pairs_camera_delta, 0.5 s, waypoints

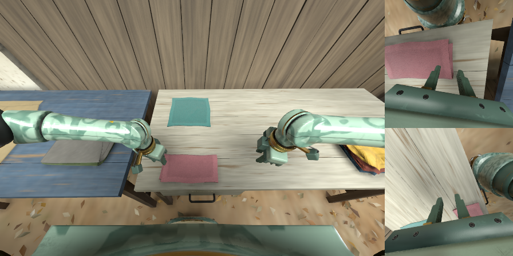R 257 104 487, -1 50 87, -27 83 -49, 29. L -143 140 551, 14 60 79, -93 -19 31, 40. Base. Head 0 52. Camera 1380, 0 -61 -79

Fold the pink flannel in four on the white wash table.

R: position x=+1 y=+0 z=+0 | L: position x=+13 y=+31 z=+39 rotation rx=-3.6 ry=-7.7 rz=-17.4 | base forward=+0 left=+0 turn_left=+0.0
